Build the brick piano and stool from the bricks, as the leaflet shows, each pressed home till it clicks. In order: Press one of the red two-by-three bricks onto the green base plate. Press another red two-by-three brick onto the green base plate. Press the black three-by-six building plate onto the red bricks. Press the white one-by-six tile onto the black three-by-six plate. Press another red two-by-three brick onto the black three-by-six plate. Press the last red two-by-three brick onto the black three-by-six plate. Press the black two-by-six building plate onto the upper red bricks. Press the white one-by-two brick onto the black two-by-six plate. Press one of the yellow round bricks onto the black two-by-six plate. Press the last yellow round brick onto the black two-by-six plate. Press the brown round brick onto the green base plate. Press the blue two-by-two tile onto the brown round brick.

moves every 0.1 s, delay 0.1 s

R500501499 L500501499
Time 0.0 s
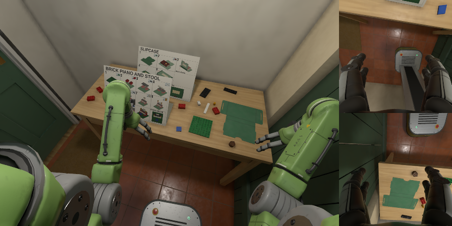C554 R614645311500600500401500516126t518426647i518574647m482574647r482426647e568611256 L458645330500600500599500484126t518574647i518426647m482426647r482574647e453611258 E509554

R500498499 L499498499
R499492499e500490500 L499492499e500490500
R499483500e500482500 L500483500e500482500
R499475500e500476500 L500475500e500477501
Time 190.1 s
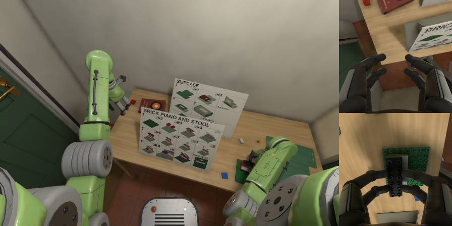C555 R611699303500600500464500407026t518477630i518519630m482520630r482479630e556632250 L441637353500600500587500451042t519528646i518471647m482472646r482528646e447595279 E500555

hold
hold
hold
R499502499
R498503499500501500500
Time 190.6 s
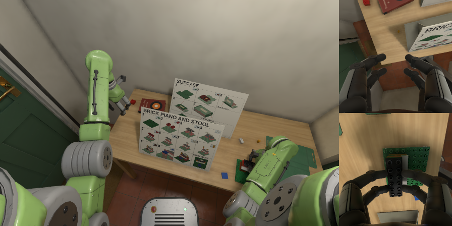C555 R611699303500600500464500407026t518478630i518519630m482520630r482479630e556632250 L441637353500600500587500451042t519528646i518471647m482472646r482528646e447595279 E500555

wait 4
R500501500t500501500
hold
R500502500501500500500
R500505500
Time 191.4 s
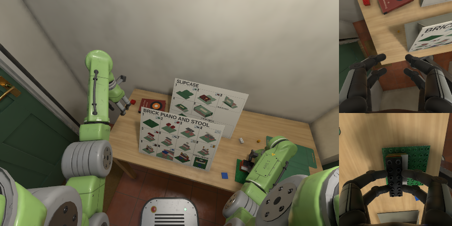C555 R611699303500600500463500407026t518478630i518519630m482520630r482479630e556632250 L441637353500600500587500451042t519528646i518471647m482472646r482528646e447595279 E500555

R500506499
R500504499
R500502499
hold
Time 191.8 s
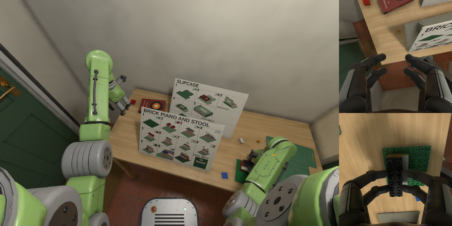C555 R611700304500600501463501407026t518478630i518520630m482520630r482479630e556632250 L441637353500600500587500451042t519528646i518471647m482472646r482528646e447595279 E500555

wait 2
Ri500498499m500497499r500504498
Ri500499500m500499500r500502500
R500501499t500499500i500501500m500501500r500499500
Rt500498500
Rt500497500i500503500m500503500r500497500
Rt500497500i500503500m500503500r500497500
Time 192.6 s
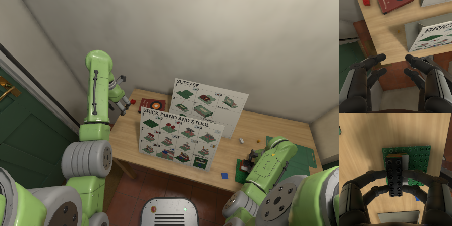C555 R611700303500600501463501407028t518476630i518520630m482521630r482478630e556632249 L441637353500600500587500451042t519528646i518471647m482472646r482528646e447595279 E500555

Rt500495500i500507500m500507500r500494500
Ri500507500r500495500
Rr500496500
hold
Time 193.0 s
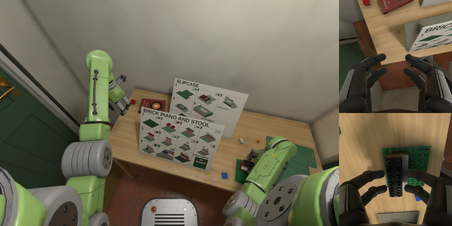C555 R611700303500600501463501407039t518471630i518527630m482527630r482473630e556632249 L441637353500600500587500451042t519528646i518471647m482472646r482528646e447595279 E500555

Rm500501500
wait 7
R499499499
R499493499
R500488499
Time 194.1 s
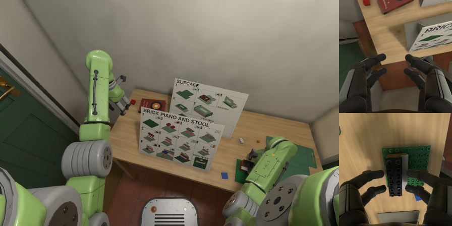C555 R610699303500600501463501407042t518471630i518529630m482529630r482472630e556632249 L441637353500600500587500451042t519528646i518471647m482472646r482528646e447595279 E500555

R500488499
R500493499
R500497500
hold
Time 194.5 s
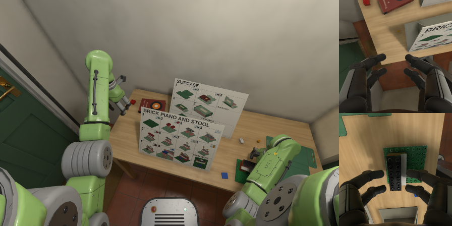C555 R611695303500600501463501407042t518471630i518529630m482529630r482472630e556631249 L441637353500600500587500451042t519528646i518471647m482472646r482528646e447595279 E500555

hold
hold
R500501499t500507500i500495500m500495500r500505500
R500502499t500512500i500489500m500489500r500511500
R500503499t500512500i500488500m500488500r500512500
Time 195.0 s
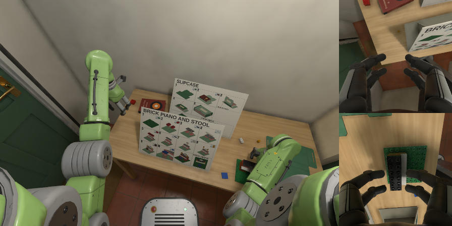C555 R611695303500600501463501407037t518474630i518527630m482527630r482474630e556631249 L441637353500600500587500451042t519528646i518471647m482472646r482528646e447595279 E500555

R500503499i500489500m500489500r500511500
R500503499t500505500i500495500m500495500r500505500
R500503500499501500500t500501501m500499500r500501500
R500503500t500498499i500494497m500493497r500506497
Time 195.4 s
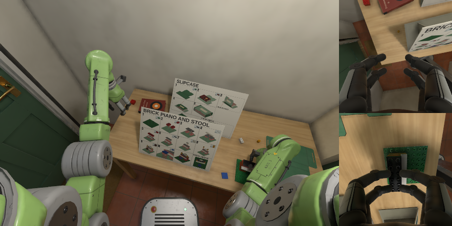C555 R611696303500600501463500407015t518485630i518515630m482515630r482485630e556631249 L441637353500600500587500451042t519528646i518471647m482472646r482528646e447595279 E500555

R500503499500500500500t500498500i500498500m500498500r500502500
R500504499t500500499i500499500m500499500r500501500
R500506499t500507498i500493497m500493497r500507497
R500509500t500502501i500501501m500501501r500499501
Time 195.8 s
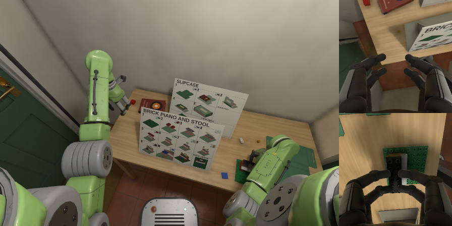C555 R611697303500600500463500407013t518484630i518513630m482513630r482487630e556632250 L441637353500600500587500451042t519528646i518471647m482472646r482528646e447595279 E500555

R500512500t500502500i500497499m500496499r500504499
R499513499t500499502i500504502m500504502r500496502
R499517498i500504503m500504503r500496503
R499520498t500498504m500505504r500495504
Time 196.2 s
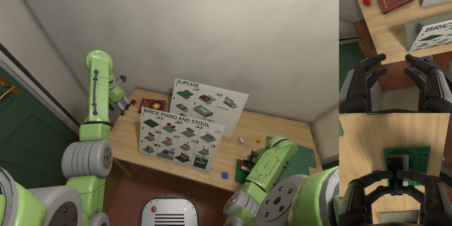C555 R612699305501600501463501407007t518488628i518511628m482510627r482490628e557632251 L441637353500600500587500451042t519528646i518471647m482472646r482528646e448595280 E500555

R499523498i500505504m500506505r500494504
R498523497t500496505i500505505m500506506r500493505
Ri500505506m500506507r500492506
R498516497t500495506i500505507m500507508r500491507
